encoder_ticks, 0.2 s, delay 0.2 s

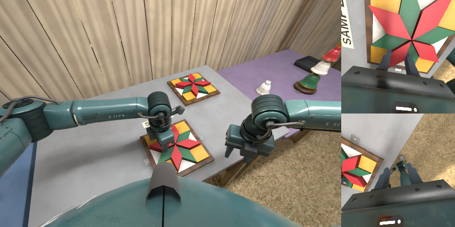R joints 84 62 -104 132 -105 78 -88, 319 -223 95, -1 0 -100, -35 -94 0, 47. L joints 69 19 -91 98 -111 86 15, 400 20 45, 0 0 -100, -91 -42 0, 37. Torso joints 437. Base. Head -2 48. Camera 108 -3 543, 67 -2 -74, -3 -100 0
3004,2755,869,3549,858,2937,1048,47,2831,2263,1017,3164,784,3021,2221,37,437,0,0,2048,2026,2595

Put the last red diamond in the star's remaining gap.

3004,2755,869,3549,858,2937,1048,47,2831,2263,1016,3164,783,3020,2221,52,437,0,0,2048,2026,2595
